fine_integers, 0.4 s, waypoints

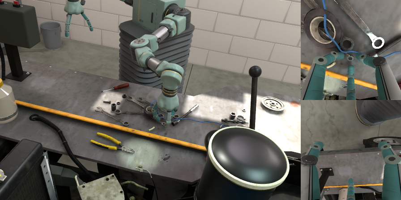R 508 -106 206, 0 0 -100, 0 100 0, 142, tips 0 -82 147, 71 41 147, -71 41 147. L 466 575 23, 0 -1 -100, -100 4 0, 34, tips 0 23 147, 24 -14 146, -22 -13 147. Camera 1146 1161 796, -56 -57 -60, -75 65 9
50770,-10588,20641,-35,-31393,31,14210,0,-8183,14668,7070,4081,14674,-7070,4080,14674,46593,57476,2306,21709,-22677,75,3439,0,2267,14701,2394,-1410,14613,-2174,-1262,14684

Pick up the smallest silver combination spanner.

50737,-10680,20655,-38,-31392,32,14210,0,-8180,14669,7068,4079,14675,-7068,4079,14675,46594,57450,1123,21707,-22685,75,3457,0,2201,14652,2354,-1341,14614,-2173,-1274,14691
